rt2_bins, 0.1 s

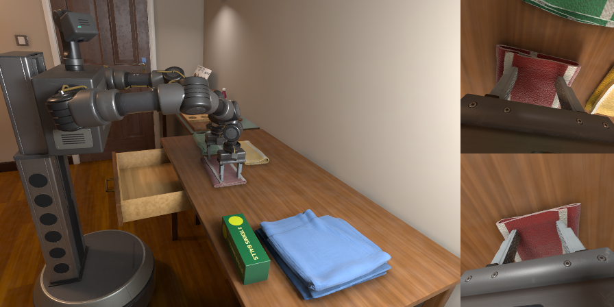R 618 -206 792, 0 0 -100, -100 -3 0, 66. L 611 1 792, 0 0 -100, 100 4 0, 67. Base. Camera 286 -1164 1353, 29 86 -41, 95 -30 6

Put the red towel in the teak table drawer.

0 128 129 127 128 128 128 103 128 127 127 128 128 128 100 128 128 128
